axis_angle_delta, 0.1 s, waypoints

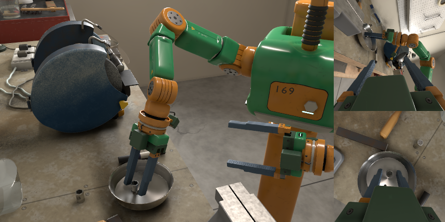R 452 -285 36, 36 -13 -93, -29 -96 2, 38. L 354 -94 148, 4 -99 -11, -16 -11 98, 80. Camera 911 26 544, -78 -39 -49, -45 89 0

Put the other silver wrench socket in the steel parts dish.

right position: 0.2 -0.2 3.1
left position: 0.0 0.0 0.0
